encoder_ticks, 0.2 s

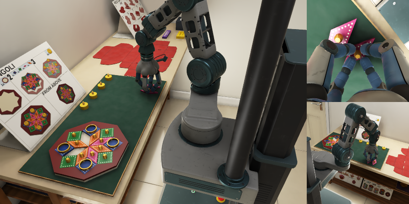R joints 84 -61 12 128 0 41 -115, 355 -283 34, 0 0 -100, -3 100 0, 20, tips 0 -19 158, 20 0 157, 0 19 158, -19 0 157. Torso joints 529. Base. Camera 7 636 665, 27 -76 -59, -95 -31 -4
3007,1351,2184,3500,2047,2509,742,20,0,-19,158,20,0,157,0,19,158,-19,0,157,529,0,0,2048

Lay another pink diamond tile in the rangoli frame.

3007,1351,2186,3500,2047,2509,742,3,0,-13,158,16,0,158,0,14,158,-14,0,157,529,0,0,2048
